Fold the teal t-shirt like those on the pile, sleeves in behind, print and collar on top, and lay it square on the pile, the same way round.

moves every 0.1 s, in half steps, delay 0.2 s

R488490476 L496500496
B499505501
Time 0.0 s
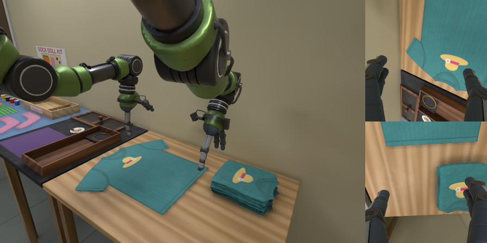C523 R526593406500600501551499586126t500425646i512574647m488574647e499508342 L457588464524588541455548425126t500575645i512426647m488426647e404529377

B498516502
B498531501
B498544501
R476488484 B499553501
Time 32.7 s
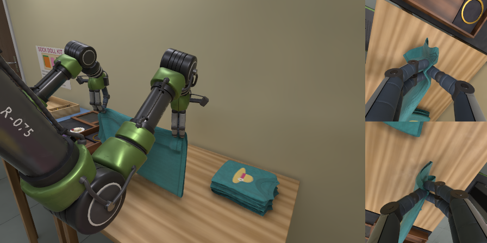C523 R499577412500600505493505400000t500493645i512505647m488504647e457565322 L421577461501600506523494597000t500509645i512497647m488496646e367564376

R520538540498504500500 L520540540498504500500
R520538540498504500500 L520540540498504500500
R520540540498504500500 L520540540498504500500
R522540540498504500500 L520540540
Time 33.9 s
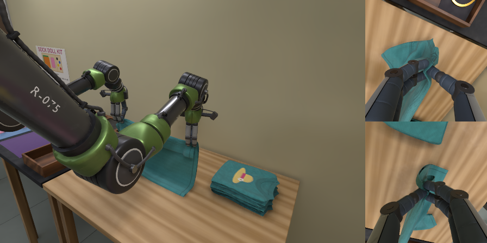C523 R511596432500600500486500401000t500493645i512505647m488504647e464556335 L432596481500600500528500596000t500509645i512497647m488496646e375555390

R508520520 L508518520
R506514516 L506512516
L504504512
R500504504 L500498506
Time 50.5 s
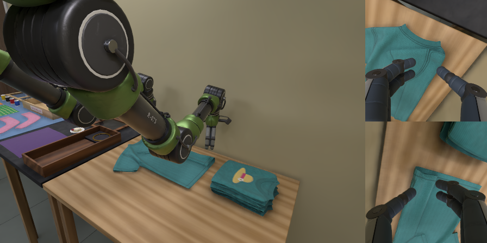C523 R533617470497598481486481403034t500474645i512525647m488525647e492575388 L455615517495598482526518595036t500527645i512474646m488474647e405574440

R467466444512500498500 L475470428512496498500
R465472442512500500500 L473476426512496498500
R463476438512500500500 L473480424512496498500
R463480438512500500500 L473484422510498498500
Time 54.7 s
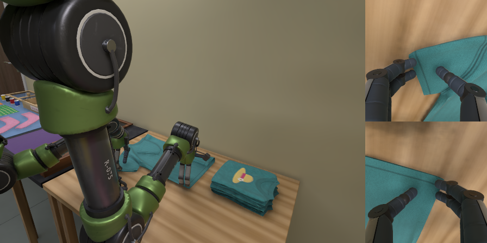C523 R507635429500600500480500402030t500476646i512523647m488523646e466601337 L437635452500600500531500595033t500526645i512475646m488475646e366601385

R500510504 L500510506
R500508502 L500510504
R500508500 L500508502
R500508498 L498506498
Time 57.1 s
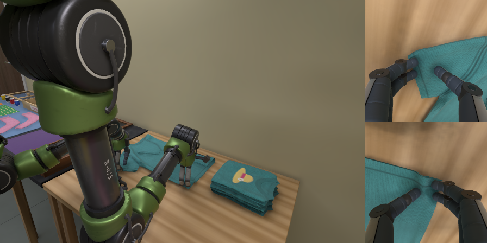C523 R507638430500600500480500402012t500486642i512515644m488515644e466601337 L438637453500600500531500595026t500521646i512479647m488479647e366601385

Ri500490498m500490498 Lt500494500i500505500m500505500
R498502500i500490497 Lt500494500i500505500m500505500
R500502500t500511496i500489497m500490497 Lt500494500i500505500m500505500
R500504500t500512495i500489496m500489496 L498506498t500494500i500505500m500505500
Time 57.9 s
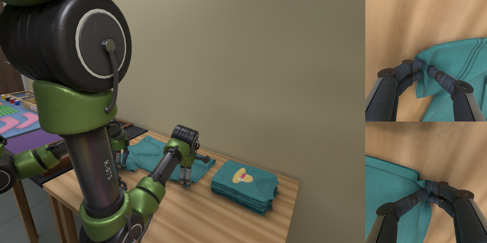C523 R507638430501600500480500402000t500494640i512507644m488508643e466601337 L437637453500600500531500595003t500509646i512489647m488489646e366601385

Ri500487494m500487495 Lt500499500i500506500m500505500
Rt500514493 L498506498t500500499i500506499m500506499
Li500507499m500507499
L500504498i500508499m500507499
R500504500i500486494 Lt500497499i500503499m500502499
L500506500t500487494i500509495m500508495
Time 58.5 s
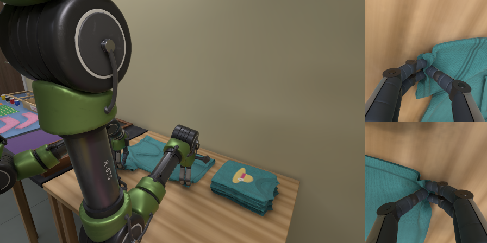C523 R507638430501600500480500402000t500494641i512507644m488507644e466601337 L437637453500600500531500595000t500508646i512493647m488493647e366601385

Lt500477488i500515491m500515492
Rm500487494 L498504500t500472483i500521488m500521489
R498504498 Lt500473484m500520490
L498504498
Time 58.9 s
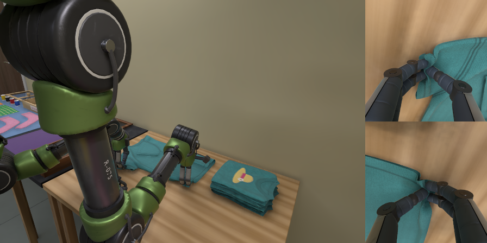C523 R507638430500600500480500402000t500494641i512507644m488508644e466601337 L438637453500600500531500595000t500508646i512495647m488494646e366601385

hold
hold
L498506498
hold
hold
L498504498
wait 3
L498506498
hold
hold
L498504498
hold
hold
R496502494 L496502494
R494498490500500502500 L494500490
R492496484 L490496484
R490492480 L488492480
R488488478m500487494 L486488480500502498500
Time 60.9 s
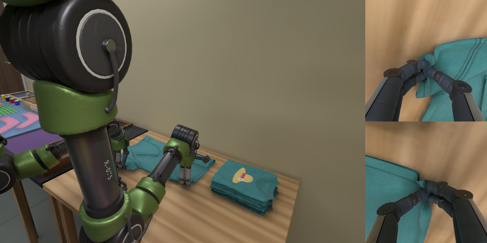C523 R507638429500600500480500402000t500494641i512507644m488507644e466601337 L437637453500600500531500595000t500507646i512495647m488495646e366601384

R488484480 L490482482
R492484486 L492480488498500500500
R496484492498500500500 L496478492
R498486498494498502500 L500478498496500502500
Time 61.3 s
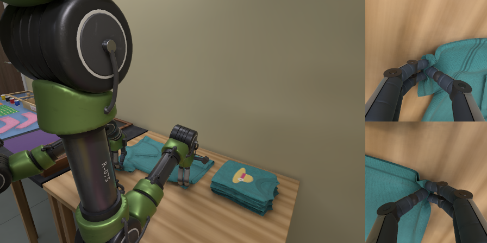C523 R506636426500600500480500402000t500494641i512507644m488507644e465601334 L435636450500600500532500595000t500507645i512495647m488495646e363601382

R498486500490498502500 L502476500
R498488500490498502500 L502478502494500500500
R498490498490498502500 L502482500
L500488500
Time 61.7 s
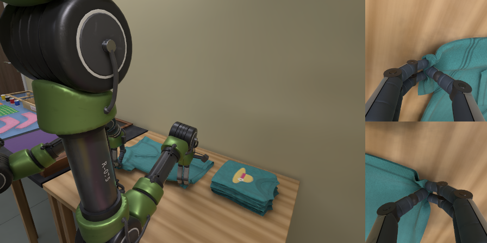C523 R505634425499600497481497402000t500494641i512507644m488507644e465601335 L435632449500600499532502595000t500507645i512495647m488495646e364601383

R500494498 L500494500498500502500
hold
hold
hold
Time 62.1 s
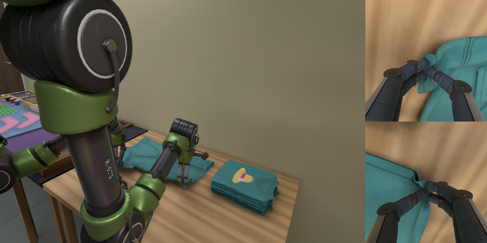C523 R505633425498600493482493402000t500494641i512507644m488507644e466601338 L436630449499600496532504595000t500507645i512495647m488495646e366601384

L498498498
hold
R500498500 L500494502
R500496502498500500500 L502488506498500500500
R502492504494498500500 L506480510
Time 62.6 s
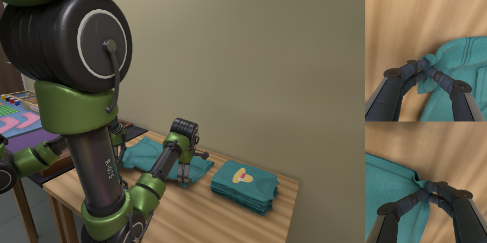C523 R505633425498600493482493402000t500494641i512507644m488507644e466601338 L436630450499600496532504595000t500507645i512495647m488495646e366601385

R504488508492498500500 L508474514496500502500
R508486510490498500500 L510470520494500502500
R508484512488498502500 L512466526492500502500
R510484514488498502500 L514462530492500502500
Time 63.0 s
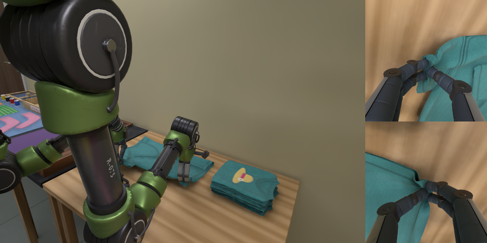C523 R505632426498600491482490402000t500494641i512507644m488507644e467600340 L436627451499600495532505595000t500507645i512495647m488495646e368601387

R510482516486498502500 L516460532490500504500
R510482518486498502500 L518460534490500504500
R510482518486498502500 L520462536490500504500
R512482520484498502500 L520464538490500504500
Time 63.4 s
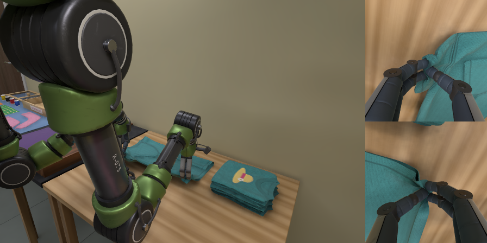C523 R507629428497599484484484403000t500494641i512507644m488507644e470599346 L439622455497599490532510594000t500507645i512495647m488495646e375600393

R512484522484498502500 L522466540490498504500
R512484522484498502500m500487494 L522466542490498504500
R512484522484500502500 L522468542488496502500
R512486520484500502500 L520472538490496502500
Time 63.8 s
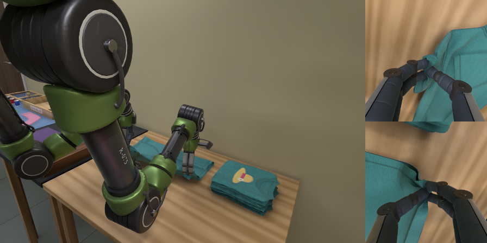C523 R509627431496597475485475404000t500494641i512507644m488507644e474597354 L442616461495599484531516594000t500507645i512495647m488495646e384598401

R510486518486500502500 L518476534492496502500
R508490516488498502500 L514480528494496502500
R506492512 L512484522494498502500
R504494508t500514493
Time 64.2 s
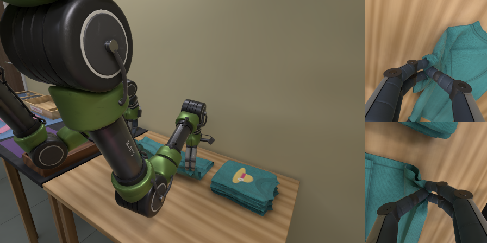C523 R511625435495594467486466407000t500494641i512507644m488507644e477594362 L446612468493597478529523593000t500507645i512495647m488495646e391595410

R502496502498500500500 L504494506
hold
Ri500486493
hold
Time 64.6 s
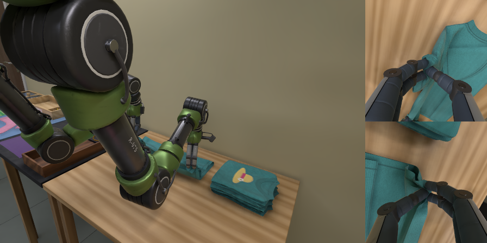C523 R512624436495593464487463408000t500495641i512507645m488507644e479593366 L447610471493597476528525593000t500507645i512495647m488495646e394593413

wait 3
R502500502498500500500 L500500504498500500500
R504500504494500500500 L502504510496500500500
R506502508492500500500 L504508518494500502500
R508504512488500502500 L508512526492500502500
R508506514486500502500 L510514530488498504500
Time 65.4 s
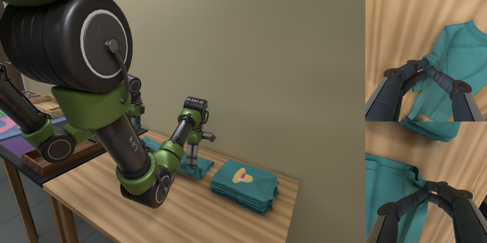C523 R512624437495593462487462408000t500495641i512507645m488507644e479592367 L448610472493596475528526592000t500507645i512495647m488495646e394592414

R510506516484500502500 L512518534486498504500
R508508514484500502500 L514520536484500504500
R508508514484500502500 L514524538484500504500
R506510510482500502500 L514526536484500504500
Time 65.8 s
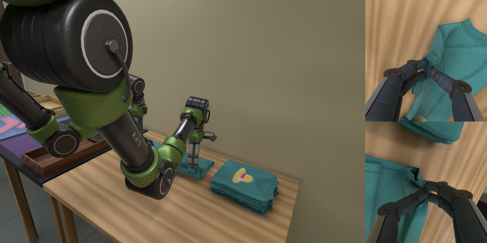C523 R514625439494589456487455412000t500495641i512507645m488507644e481589372 L449612476491595469526532591000t500507645i512495647m488495646e397590419

R504510508482500502500 L514528534484500504500
R502512504482500502500 L516530532484500504500
R500512500482500502500 L516530530484500504500
R500514498482500502500 L516532528482500504500
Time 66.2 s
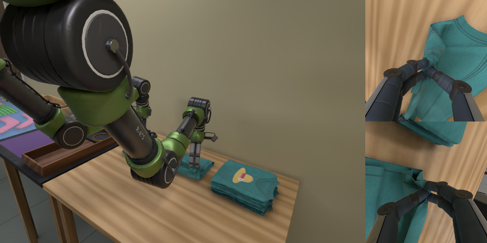C523 R515626441492584447488446416000t500495641i512507645m488507644e483585377 L452617482488591460526541587000t500507645i512495647m488495646e401585426

R498514496484500502500t500514493 L516534526482500504500
R496514496484500502500 L516534522484500504500
R494516494484500502500 L516534518484500504500
R494514494486500502500m500486494 L514532516486500504500
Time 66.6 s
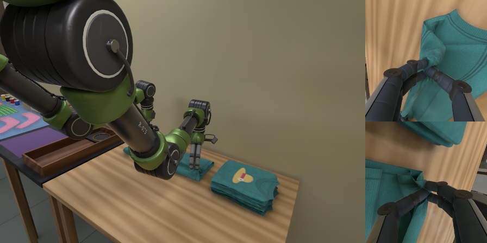C523 R515629441491579439488438422000t500495641i512507645m488507644e484582382 L454622487486586451524551582000t500507645i512495647m488495646e405579433

R496514492488500502500 L512528514488498504500
R496510492492500500500 L508524510490498502500
R496508494494500500500i500485493 L506518506494500502500
R496504494496500500500t500515492 L504510502496500500500
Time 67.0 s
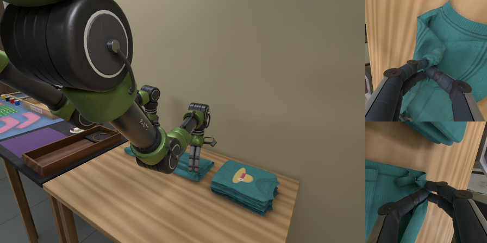C523 R515631440490573432489432428000t500495641i512507645m488507644e485580385 L457628490483581444523559578000t500507645i512495647m488495646e409572439

hold
hold
hold
hold
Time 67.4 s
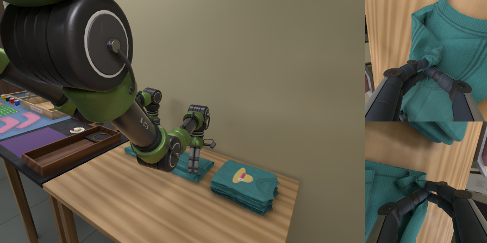C523 R514632439490571430489429430000t500495641i512507645m488507644e485580385 L458630491483579441522562576000t500507645i512495647m488495646e411569442

hold
L496498494
R498498496 L496500490
R496498496 L496500484500500502500
R494498494 L496498480
L496498480
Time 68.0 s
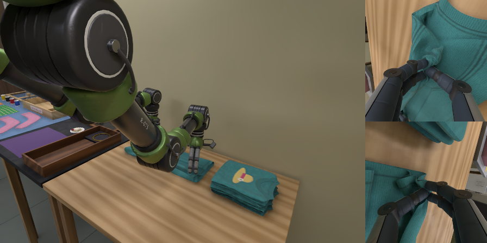C523 R514632439490571430489429430000t500495641i512507645m488507644e485580385 L458630490483579441522561576000t500507645i512495647m488495646e410570441

R496496494 L496500482
L496500488500502500500
hold
L498498496
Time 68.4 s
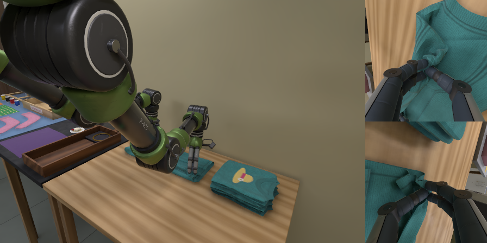C523 R513632439490571430489429430000t500495641i512507645m488507644e485580385 L458630487483579441522562576000t500507645i512495647m488495646e409572439

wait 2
Rt500512494i500488494m500488495 Lt500478487i500517491m500517491
Rt500501499i500498498m500498498 Lt500492494i500504496m500504496
Rt500488503i500510501m500510501 Lt500509499i500489499m500490499
Rt500483504i500514502m500514502 Lt500515500i500484500m500484500
Rt500482504i500515502m500515502 Lt500518501i500482501m500483501
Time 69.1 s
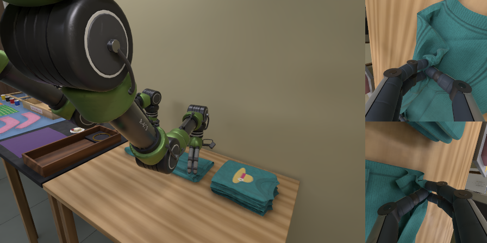C523 R513632438490571430489429430000t500495641i512507645m488507645e484580385 L457630487482579441522562575000t500507645i512495646m488494646e409573438

Rt500490502i500509501m500509501 Lt500511501i500489501m500489501
R498498498500500502500t500497501m500503501 Lt500504501i500496501m500496501
Ri500501500
Li500501500
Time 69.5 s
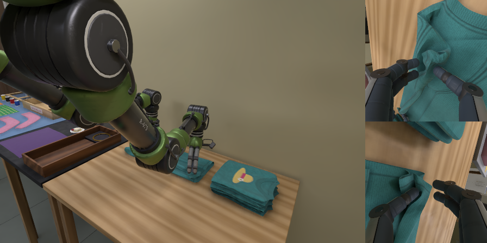C523 R513632438490571430489429430026t500477645i512521646m488521646e484580385 L457630487482579441522562575027t500523645i512479646m488479646e409573438

Lt500499500m500501500
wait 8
R498498498504500498500t500493500i500506500m500507500 L500496498504500498500t500507500i500493500m500494500
R498494496510500498500 L498494496510500498500
R496490494518500496500t500494500 L498490494516500496500t500506500m500494500
